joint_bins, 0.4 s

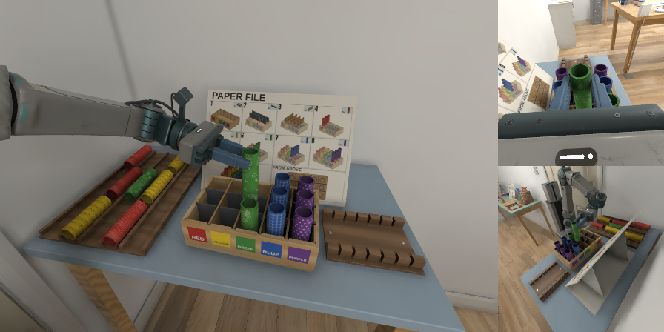R joints -35 6 -33 111 -74 81 -66, 471 -193 193, 5 -96 -26, -100 -5 0, 29. Torso joints 230. Camera 95 -320 427, 80 26 -54, 30 -95 -1

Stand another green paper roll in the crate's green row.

131 128 127 129 126 124 128 53 128
